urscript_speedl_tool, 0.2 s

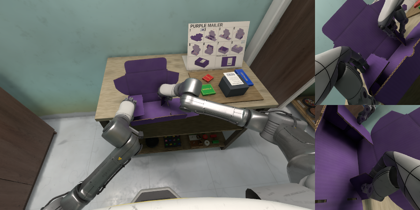R 38 611 514, -2 94 34, -93 -15 35, 0, tips 18 44 132, 18 56 135, 7 49 68, -11 47 60. L -133 578 393, -12 90 41, -16 39 -91, 71, tips 11 -5 133, 23 -94 135, 6 -90 135, -12 -88 131. Base. Head -5 52. Camera 1476, 0 79 61, 100 0 0

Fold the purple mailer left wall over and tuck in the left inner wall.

speedl(in_tool([-0.001, -0.002, 0.001, 0.00, 0.00, 0.00]), a=5) # right
rq_move(255) # right
set_thumb([0.000, 0.000, 0.000]) # right
set_index([0.000, 0.000, 0.000]) # right
set_middle([0.000, 0.000, 0.000]) # right
set_ring([0.000, 0.000, 0.000]) # right
speedl(in_tool([-0.015, 0.014, 0.007, -0.16, 0.23, 0.64]), a=5) # left
rq_move(131) # left
set_thumb([0.002, -0.015, 0.000]) # left
set_index([-0.001, 0.011, 0.002]) # left
set_middle([-0.001, 0.007, 0.000]) # left
set_ring([0.000, 0.005, 0.000]) # left
set_base([0.000, 0.000, 0.00])
set_head([0.00, 0.00])
